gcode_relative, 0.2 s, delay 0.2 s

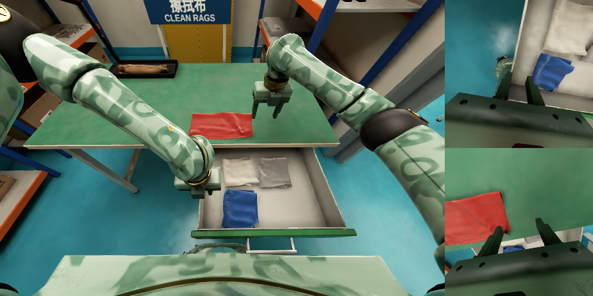R 591 -157 872, 0 0 -100, 1 -100 0, 69. L 324 58 806, 0 -2 -100, 1 -100 2, 30. Base. Head 0 56. Camera 180 0 1262, 56 0 -83, 0 -100 0

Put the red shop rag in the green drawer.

T1 G91 G1 X2.3 Y25.3 Z-2.7
T2 G91 G1 X9.6 Y31.3 Z13.3 A0.3 B0.0 C0.0 S29.6
